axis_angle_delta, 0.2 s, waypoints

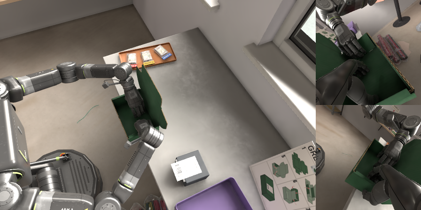R 587 -98 791, 0 -1 -100, -2 100 -1, 35, tips 16 30 123, 21 77 125, 5 83 125, -12 81 122, -28 86 109. L 601 58 776, 1 -1 -100, -6 100 -1, 68, tips 15 -4 124, 21 -89 125, 4 -85 125, -12 -87 121, -27 -89 109. Base. Camera 480 -507 1817, 21 45 -87, 92 -40 1

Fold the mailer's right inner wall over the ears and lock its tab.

right position: 0.0 0.7 -0.1; rotation: 0.91 0.16 0.38 0.7; gripper: 0.0; thumb: 0.4 3.7 -1.7; index: 0.0 -1.3 -0.3; middle: 0.0 -0.8 -0.2; ring: 0.0 -0.5 -0.1; little: 0.0 -0.2 0.0
left position: -0.2 0.3 -2.1; rotation: 0.52 0.85 0.00 0.8; gripper: 5.2; thumb: 0.0 -0.9 0.0; index: 0.0 0.4 0.0; middle: 0.0 -0.1 0.1; ring: 0.0 0.0 0.0; little: 0.0 0.0 0.0
base: 0.0 0.0 0.0
